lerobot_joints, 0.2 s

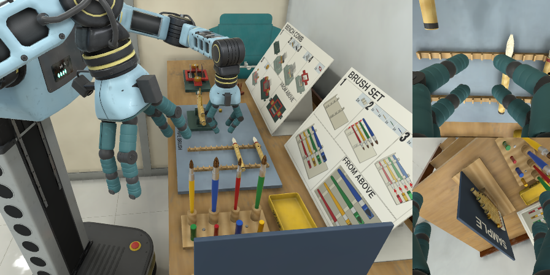R joints 113 79 -86 125 98 -99 -24, 410 -306 305, 26 0 -97, 33 94 9, 112, tips 19 -66 131, 19 66 131, -19 66 131, -19 -66 131. L joints 68 33 -72 95 72 -98 -107, 481 118 98, -1 1 -100, 97 25 -1, 23, tips 19 19 131, 19 -20 131, -19 -20 131, -19 20 131. Torso joints 688. Base. Camera 532 -643 583, -11 81 -57, 99 14 2
{"right_j1.pos": 113.2, "right_j2.pos": 79.4, "right_j3.pos": -86.0, "right_j4.pos": 124.5, "right_j5.pos": 97.9, "right_j6.pos": -98.9, "right_j7.pos": -24.3, "right_grip.pos": 100, "right_thumb_x.pos": 18.6, "right_thumb_y.pos": -65.9, "right_thumb_z.pos": 131.1, "right_index_x.pos": 18.6, "right_index_y.pos": 65.7, "right_index_z.pos": 131.2, "right_middle_x.pos": -18.6, "right_middle_y.pos": 65.7, "right_middle_z.pos": 131.2, "right_ring_x.pos": -18.6, "right_ring_y.pos": -65.7, "right_ring_z.pos": 131.2, "left_j1.pos": 67.5, "left_j2.pos": 32.6, "left_j3.pos": -71.8, "left_j4.pos": 95.3, "left_j5.pos": 71.9, "left_j6.pos": -97.7, "left_j7.pos": -106.7, "left_grip.pos": 21, "left_thumb_x.pos": 18.6, "left_thumb_y.pos": 19.4, "left_thumb_z.pos": 130.9, "left_index_x.pos": 18.6, "left_index_y.pos": -20.1, "left_index_z.pos": 130.9, "left_middle_x.pos": -18.6, "left_middle_y.pos": -20.1, "left_middle_z.pos": 131.0, "left_ring_x.pos": -18.6, "left_ring_y.pos": 19.8, "left_ring_z.pos": 131.0, "t1.pos": 688.4, "forward.pos": 0.0, "left.pos": 0.0, "turn_left.pos": 0.0}

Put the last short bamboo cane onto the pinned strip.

{"right_j1.pos": 113.2, "right_j2.pos": 79.5, "right_j3.pos": -86.0, "right_j4.pos": 124.6, "right_j5.pos": 98.0, "right_j6.pos": -98.9, "right_j7.pos": -24.4, "right_grip.pos": 100, "right_thumb_x.pos": 18.6, "right_thumb_y.pos": -65.8, "right_thumb_z.pos": 131.2, "right_index_x.pos": 18.6, "right_index_y.pos": 65.7, "right_index_z.pos": 131.2, "right_middle_x.pos": -18.6, "right_middle_y.pos": 65.7, "right_middle_z.pos": 131.2, "right_ring_x.pos": -18.6, "right_ring_y.pos": -65.7, "right_ring_z.pos": 131.2, "left_j1.pos": 68.3, "left_j2.pos": 22.5, "left_j3.pos": -73.7, "left_j4.pos": 79.9, "left_j5.pos": 68.7, "left_j6.pos": -93.5, "left_j7.pos": -111.8, "left_grip.pos": 21, "left_thumb_x.pos": 18.6, "left_thumb_y.pos": 19.3, "left_thumb_z.pos": 130.8, "left_index_x.pos": 18.6, "left_index_y.pos": -19.8, "left_index_z.pos": 131.0, "left_middle_x.pos": -18.6, "left_middle_y.pos": -19.8, "left_middle_z.pos": 131.2, "left_ring_x.pos": -18.6, "left_ring_y.pos": 19.6, "left_ring_z.pos": 131.3, "t1.pos": 688.4, "forward.pos": 0.0, "left.pos": 0.0, "turn_left.pos": 0.0}
